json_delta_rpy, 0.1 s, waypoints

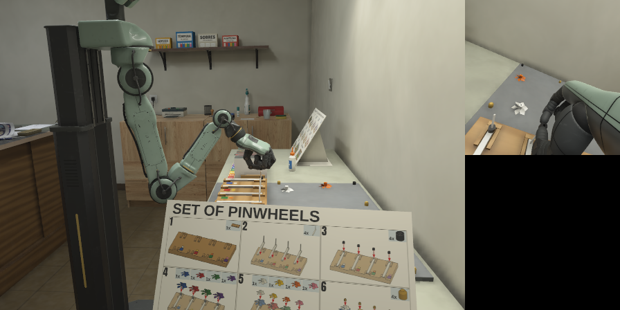R 516 133 112, 10 19 -98, 97 -22 6, 1, tips 22 41 128, 25 68 130, 8 54 75, -14 52 68. Base. Camera 476 -1281 498, -5 97 -22, 100 5 -2

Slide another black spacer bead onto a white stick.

{"arm": {"position": {"x": -0.2, "y": -0.6, "z": -7.1}, "grip": 0.00, "thumb": {"thumb_x": 1.8, "thumb_y": 8.2, "thumb_z": -3.2}, "index": {"index_x": 0.0, "index_y": -7.1, "index_z": -3.2}, "middle": {"middle_x": 0.0, "middle_y": -0.4, "middle_z": 0.7}, "ring": {"ring_x": 0.0, "ring_y": 0.1, "ring_z": 0.0}}, "base": {"forward": -0.4, "left": 0.0, "turn_left": 0.0}}
